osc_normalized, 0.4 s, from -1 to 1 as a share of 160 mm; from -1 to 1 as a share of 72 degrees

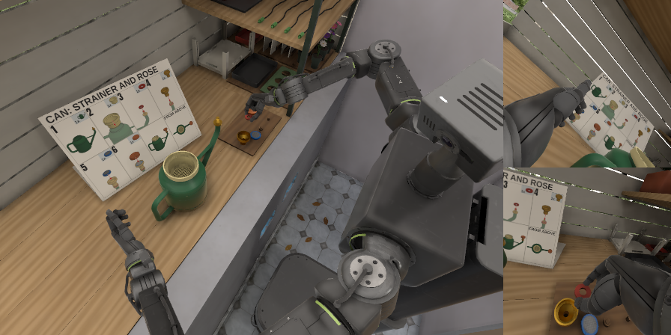R 555 -216 134, 21 41 -89, 89 -46 0, 12, tips 13 22 104, 13 56 106, 5 37 57, -8 35 51, -18 33 46. L 604 281 153, 39 -92 0, -92 -39 0, 0, tips 54 -81 66, 20 -68 88, 4 -71 93, -11 -66 89, -26 -58 76. Base. Camera 220 442 834, 24 -54 -81, -85 -51 9

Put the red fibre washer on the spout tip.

[0.096, 0.399, 0.415, 0.000, 0.000, 0.000, 1.00, 0.000, 0.000, 0.000, 0.000, 0.000, 0.000, 0.000, 0.000, 0.000, 0.000, 0.000, 0.000, 0.000, 0.000, 0.000, 0.000, 0.000, 0.000, 0.000, 0.000, 0.000, 1.00, 0.000, 0.000, 0.000, 0.000, 0.000, 0.000, 0.000, 0.000, 0.000, 0.000, 0.000, 0.000, 0.000, 0.000, 0.000, 0.000, 0.000, 0.000]
